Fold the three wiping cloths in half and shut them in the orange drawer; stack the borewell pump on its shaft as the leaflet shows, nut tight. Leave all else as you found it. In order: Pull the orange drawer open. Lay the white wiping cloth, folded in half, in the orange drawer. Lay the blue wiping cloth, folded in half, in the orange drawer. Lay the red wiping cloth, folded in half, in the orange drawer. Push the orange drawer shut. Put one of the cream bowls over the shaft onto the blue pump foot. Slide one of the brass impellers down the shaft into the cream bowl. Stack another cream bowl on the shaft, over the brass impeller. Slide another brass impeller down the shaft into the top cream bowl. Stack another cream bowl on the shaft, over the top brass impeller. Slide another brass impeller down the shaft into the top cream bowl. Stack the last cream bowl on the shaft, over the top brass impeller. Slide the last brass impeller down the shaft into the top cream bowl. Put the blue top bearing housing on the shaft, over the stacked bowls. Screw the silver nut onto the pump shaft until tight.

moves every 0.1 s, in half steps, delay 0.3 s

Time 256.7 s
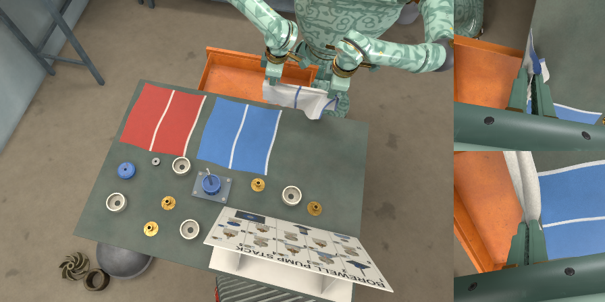C566 R527718406501600500476500403002e487656466 L574719395500600501476501403007e644682402

R455516533e477512541 L456518533
R463528527e482512532 L464530525
R472540520 L472540518
R481552512 L481552510498500499500
R485560505 L488562504
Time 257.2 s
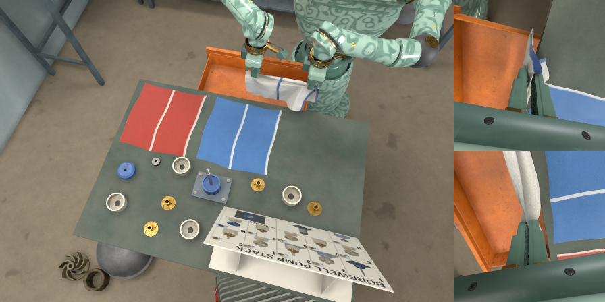C566 R513721417501600500476500403002e478659480 L560722406500600501476501403007e631683406

R490562503 L491564501e494554506
R493562502 L493564502
R494556504e491538497 L494558504e496528505
R496550505 L496552505e499540508
R499542508 L499542508
